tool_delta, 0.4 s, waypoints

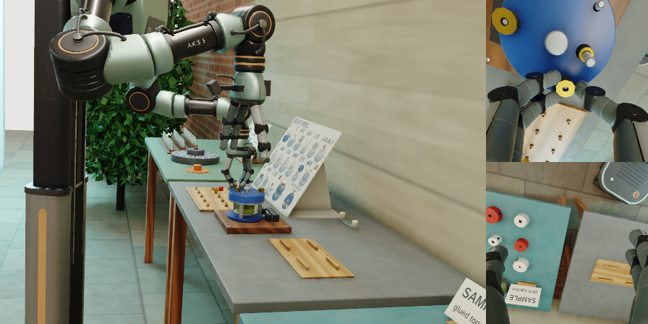R 17 170 1106, 3 100 0, -47 1 88, 126, tips 0 -75 146, 12 74 147, -12 74 147. L 7 392 1812, 0 100 0, -85 0 -53, 12, tips 0 16 146, 12 -14 147, -12 -13 146. Base. Camera 519, 1 18 98, 100 -7 0

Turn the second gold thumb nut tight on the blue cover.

R500500500t500500500i500500500m500500500 L499499500500500608488t500489497i500508497m500505498 B500500500
